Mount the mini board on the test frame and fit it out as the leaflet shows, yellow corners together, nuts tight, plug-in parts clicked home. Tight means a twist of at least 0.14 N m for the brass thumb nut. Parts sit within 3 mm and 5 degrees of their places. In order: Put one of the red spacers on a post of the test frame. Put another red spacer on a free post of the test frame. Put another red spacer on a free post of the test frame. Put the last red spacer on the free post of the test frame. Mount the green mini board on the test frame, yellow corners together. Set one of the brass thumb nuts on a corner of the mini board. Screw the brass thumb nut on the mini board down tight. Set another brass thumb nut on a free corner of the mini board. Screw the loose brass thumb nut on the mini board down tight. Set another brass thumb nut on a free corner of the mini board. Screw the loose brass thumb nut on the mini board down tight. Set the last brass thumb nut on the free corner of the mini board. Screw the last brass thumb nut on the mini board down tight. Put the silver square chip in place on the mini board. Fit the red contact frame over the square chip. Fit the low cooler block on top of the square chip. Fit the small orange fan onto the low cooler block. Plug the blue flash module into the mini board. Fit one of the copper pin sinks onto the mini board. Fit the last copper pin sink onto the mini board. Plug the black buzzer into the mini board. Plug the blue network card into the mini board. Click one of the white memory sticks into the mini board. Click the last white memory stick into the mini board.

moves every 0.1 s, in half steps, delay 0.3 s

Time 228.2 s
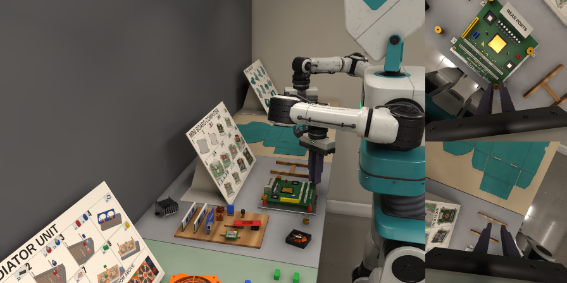C521 R586643645500600500600500491026e652584680 L589672582500600500459500591018e549584522

L499500498498538501500
L500500500500538500500
L500500500500538500500
L500500500500498500500
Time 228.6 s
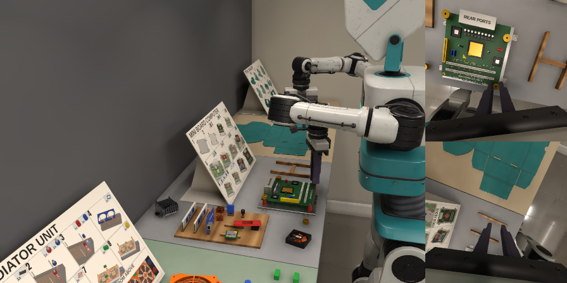C521 R586643645500600500600500491026e652584680 L589672582500600500503500600018e549584522

hold
hold
hold
hold
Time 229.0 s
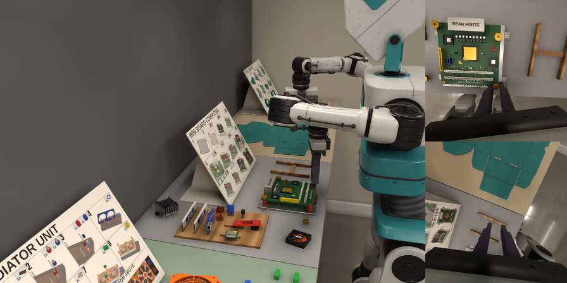C521 R586643645500600500600500491026e652584680 L589672582500600500510500599018e549584522

L500500500500530500500
L500500500500564500500
L500500500500578500500
L500500500500574500500e501492502
L500500500500548500500
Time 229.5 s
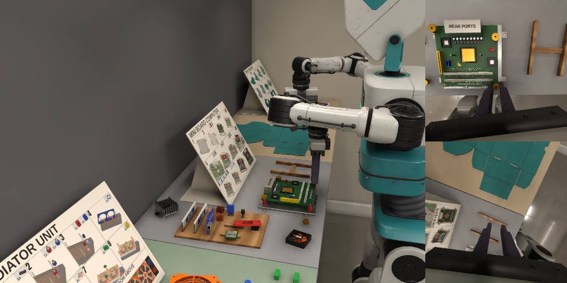C521 R586643645500600500600500491026e652584680 L589672582500600500532500595018e549585522

hold
hold
hold
L502500499500504500510
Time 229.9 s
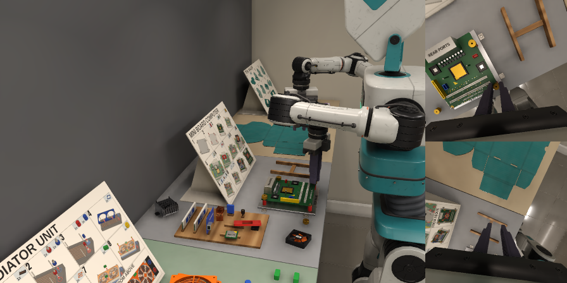C521 R586643645500600500600500491026e652584680 L589672582500600500562500579018e549584522

L502500499500502500508
hold
hold
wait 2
L498500501
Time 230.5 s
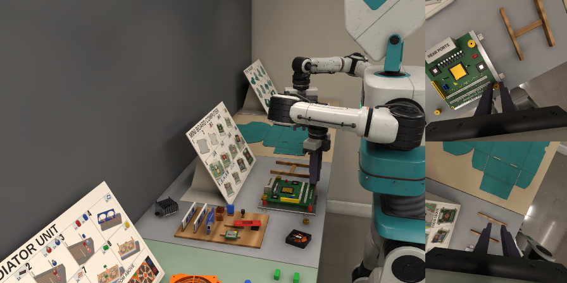C521 R586643645500600500600500491026e652584680 L589672582500600500563500578026e549584522

hold
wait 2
L500478500
L498456494500498500512
L488460468500478500500
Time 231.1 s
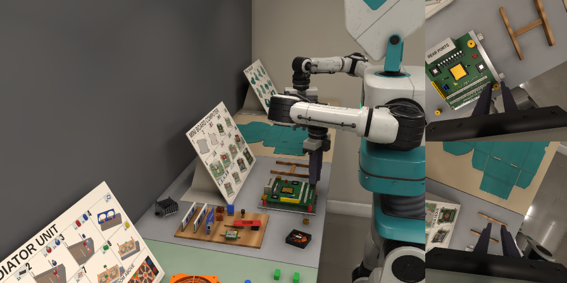C521 R586643645500600500600500491026e652584680 L589672582500600500563500578026e549584522

L480476443500452500500
L474490430499432498500
L473500426499420498500
L473506426498416501500e483488425
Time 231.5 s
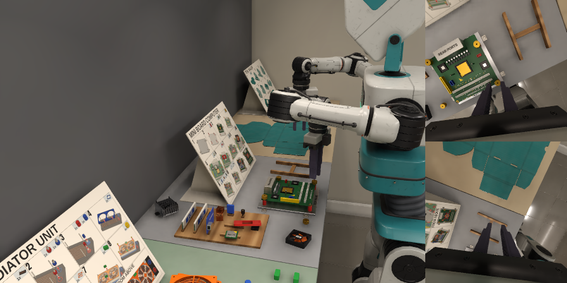C521 R586643645500600500600500491026e652584680 L587664576500600500548500588026e546579515

L473506426498414501500e488488425
L473506426499414498500e493492422
L473506423499414498500e495500412
L471506424498414501500e500504415
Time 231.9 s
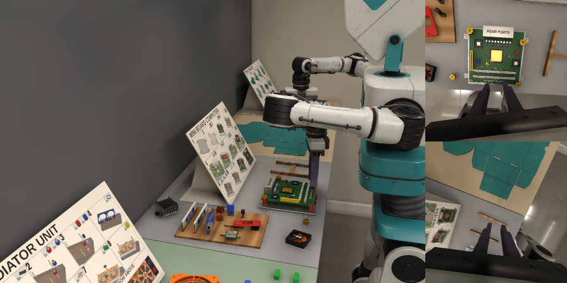C521 R586643645500600500600500491026e652584680 L582665561500600501495499600038e542577497

L473506426497416500500e505504411
L474506427499418498500e513502412
L477508430500422500500
L479516442498444501500
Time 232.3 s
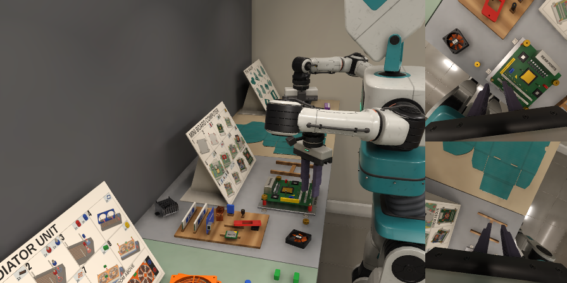C521 R586643645500600500600500491026e652584680 L576666544500600500435500576038e543578477

L483524456497468500500
L491530474497486500500
L496528490
L499516498
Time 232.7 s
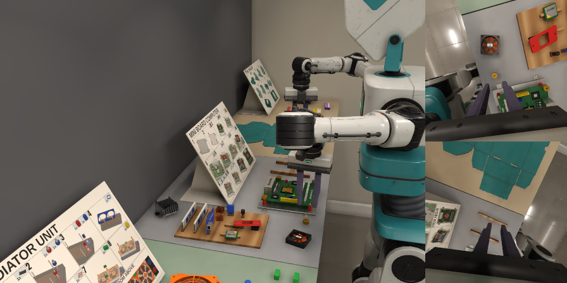C521 R586643644500600500600500491026e652584680 L571669530500600500406500535038e546580461

L500504500
hold
hold
hold
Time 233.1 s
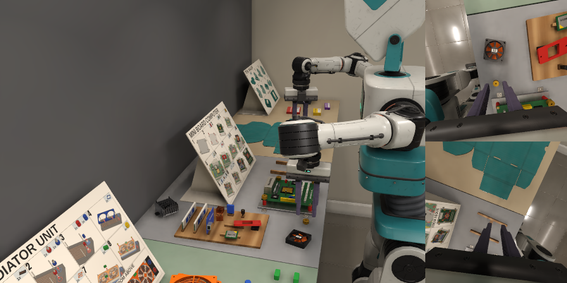C521 R586643645500600500600500491026e652584680 L570673528500600500405500532038e546583461

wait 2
L500510500
L500522500
L500526500503498500500
L500526500
L500522500
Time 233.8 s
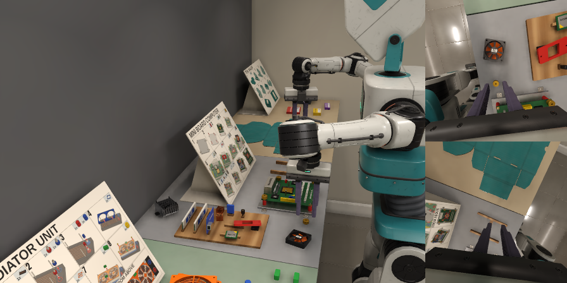C521 R586643645500600500600500491026e652584680 L570675528500600499405500532038e546584461

L500518500
L500510500
hold
L500500500
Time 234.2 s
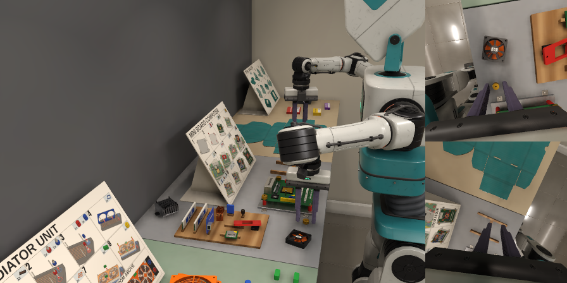C521 R586643645500600500600500491026e652584680 L570680528500600501405500531038e546587461

hold
L500500500500500500462
hold
L502500499497502500500
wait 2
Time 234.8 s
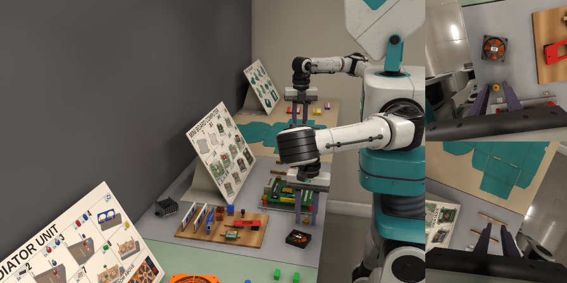C521 R586643645500600500600500491026e652584680 L570681528500600501405500531027e546587461

hold
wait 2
L501480502
L502458506500496500500
L510446521500482500500e496468520
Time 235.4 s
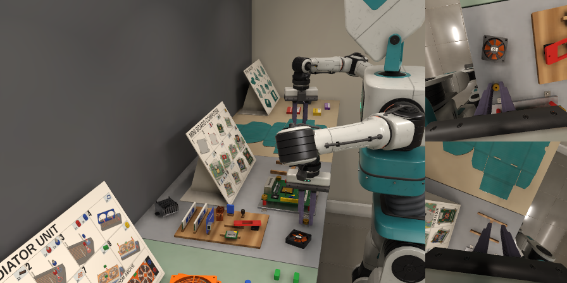C521 R586643645500600500600500491026e652584680 L570681528500600499405500532019e546587462

L517444538500466500500e489470539
L522452553500448500500e484476558
L524464558502440499500e487482567
L522482553502450499500
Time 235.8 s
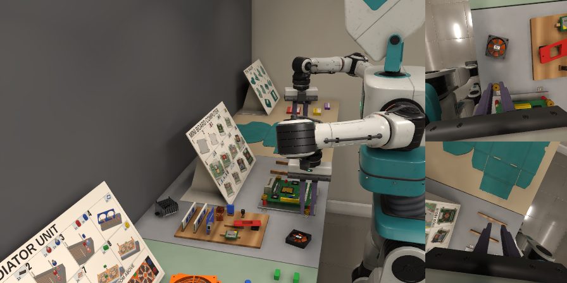C521 R586643645500600500600500491026e652584680 L572670532500600500402500519019e545581466

L518500542500466500500
L509514526500482500500
L502522509
L500516500502500499500
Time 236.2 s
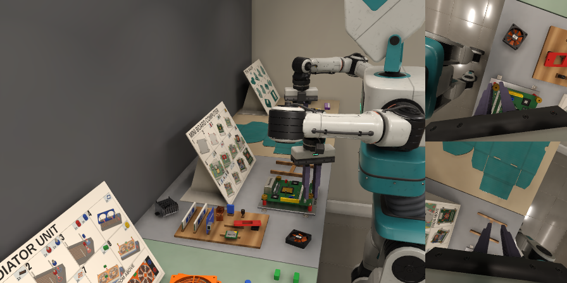C521 R586643645500600500600500491026e652584680 L577666544500600499402500480019e542579480

hold
hold
hold
hold
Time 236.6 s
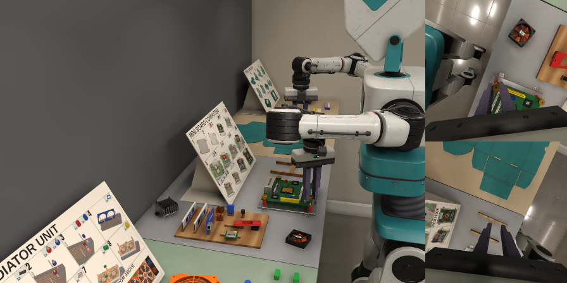C521 R586643645500600500600500491026e652584680 L577669545500600500402500479019e542582481

hold
L500502500
L500504500
L502508499
L502510499
L500510500
L500510500
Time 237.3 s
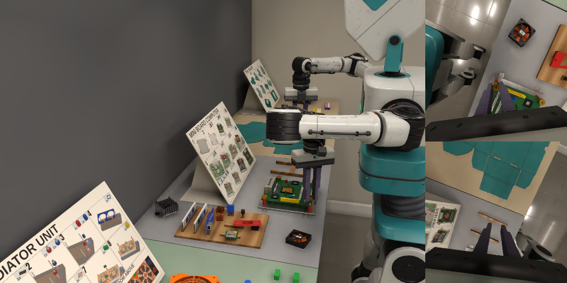C521 R586643645500600500600500491026e652584680 L577669545500600500402500480019e542582481

L500510500
L500510500
L500510500
L500512500
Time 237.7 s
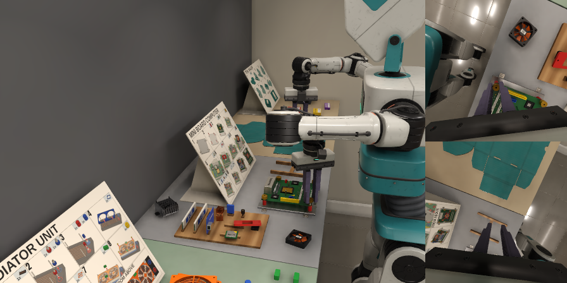C521 R586643645500600500600500491026e652584680 L577672544500600500402500480019e542584482

L500500500
hold
hold
hold
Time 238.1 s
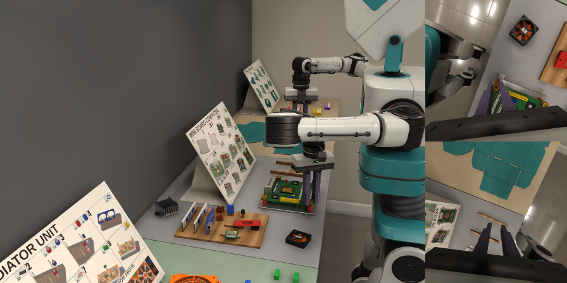C521 R587643645500600500600500491026e652584680 L577673545500600500402500480019e541584482

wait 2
L500500500500500500510
L500500500499502498508
hold
L500500500500500500500
hold
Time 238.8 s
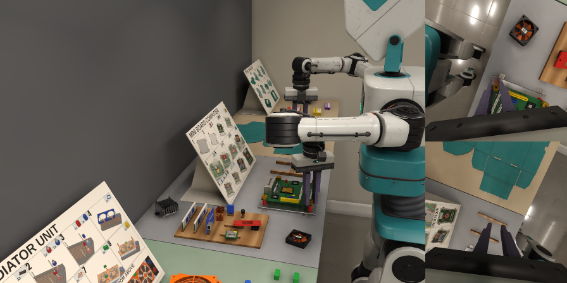C521 R586643645500600500600500491026e652584680 L577673545500600500402500480019e541584482

L500496500
L500492500
hold
hold
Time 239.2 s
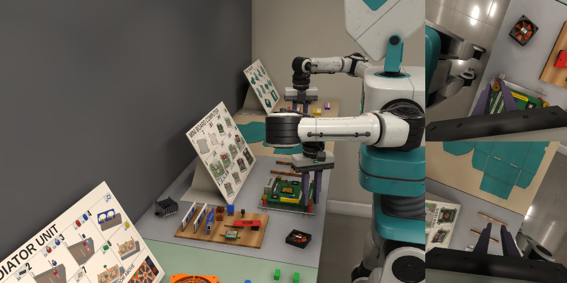C521 R586643645500600500600500491026e652584680 L577673545501600500402501480027e541584482

hold
L500500500498454501500
L500500500498406501500
L500500500500392500500
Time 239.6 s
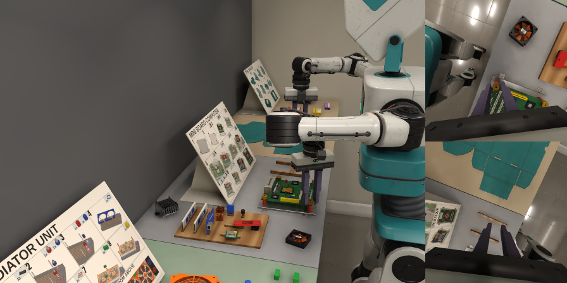C521 R586643645500600500600500491026e652584680 L577672545501600500402501480027e542584482

L500500500500392500500e499508493
L500500500500390500500
L500500500498390501500
L500500500498392501500e499512498
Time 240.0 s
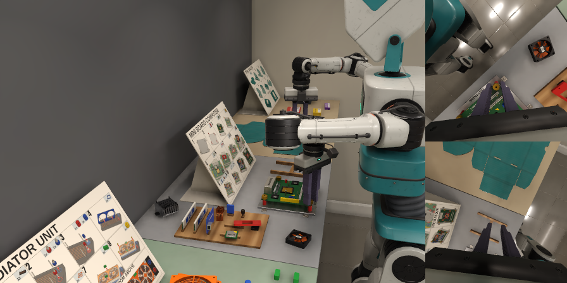C521 R586643645500600500600500491026e652584680 L577672545501600499435500424027e541586481

L500500500501392502500
L500500500501390502500e500510494
L500500500500398500487
L500500500500436500500
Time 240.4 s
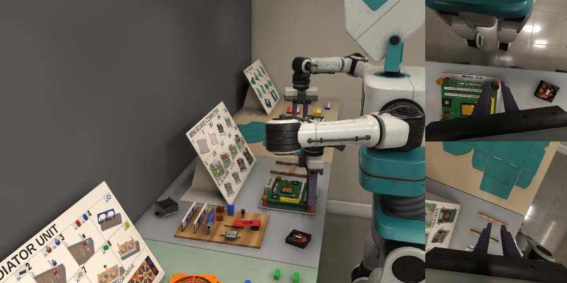C521 R586643645500600500600500491026e652584680 L577672545500600499512499401027e541589480

L500500500500474500500
hold
hold
hold
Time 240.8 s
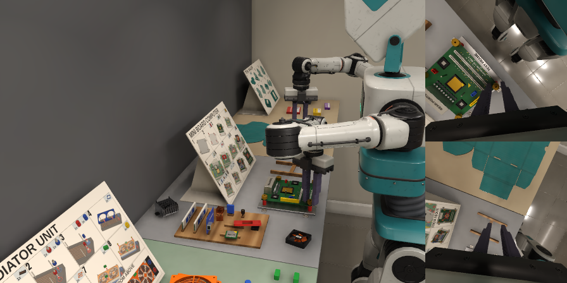C521 R586643645500600500600500491026e652585680 L577672545500600500566500425019e542591480

hold
L500500500500550500500
L500500500500598500500e498486501
L500500500500614500500
L500500500499614498500e500484506
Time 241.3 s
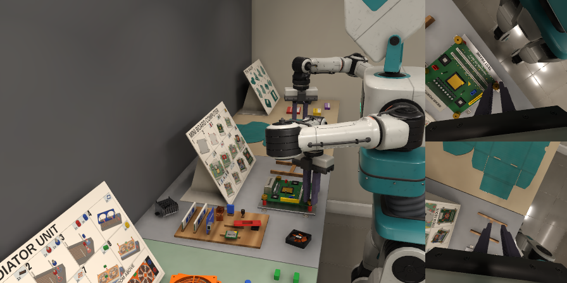C521 R586643645500600500600500491026e652585680 L577672545500600500563500423018e542591480

L502500499499614498500
L502500499500616500500
L502500499500616500500e500482506
L502500499500616500500
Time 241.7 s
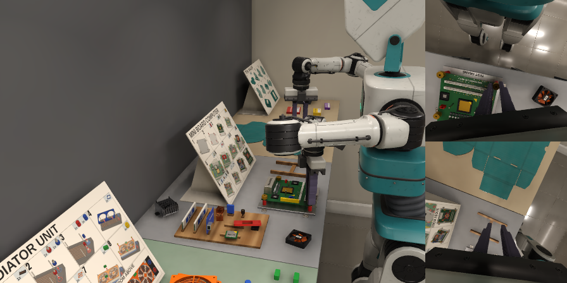C521 R586643645500600500600500491026e652585680 L577672545500600499483500402018e541587481

L502500499499616498500
L502500499499616498500
L502500499500614500500
L500500500500614500500e500484503
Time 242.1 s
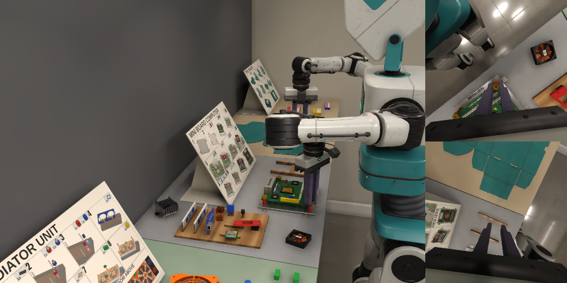C521 R586643645500600500600500491026e652584680 L577672545500600500413500451018e541584482

L500500500499616498500
L500500500500616500500
L499500498502616499500
L499500498502616499500e502486499
